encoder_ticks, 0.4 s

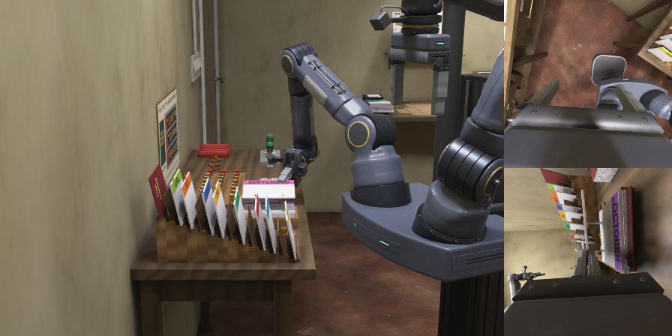R joints 65 39 -25 112 55 95 -92, 244 -387 106, 68 70 -20, -9 -19 -98, 3. L joints 19 -11 18 84 -17 105 -6, 302 326 444, 0 0 -100, 0 -100 0, 110. Torso joints 567. Base. Camera 981 1258 619, -35 -90 -25, -93 37 -1
2793,2488,1767,3325,2672,3130,996,3,2263,1928,2254,3006,1851,3241,1983,110,567,0,0,2048

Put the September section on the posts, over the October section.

2796,2498,1768,3323,2675,3126,991,0,2263,1928,2254,3006,1850,3241,1983,110,567,0,0,2048
